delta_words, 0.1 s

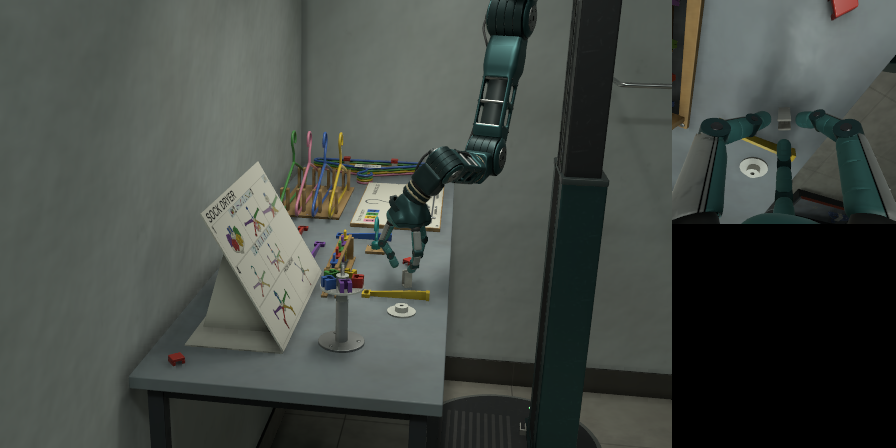R 169 631 1699, 0 100 0, 97 0 -22, 35, tips 0 -26 152, 21 12 152, -22 13 151. Base. Camera 1528, 0 30 95, 100 -1 0

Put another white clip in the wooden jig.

R down 16 tipaway 0 close 1t500501500i499499500m501499500 B500500500
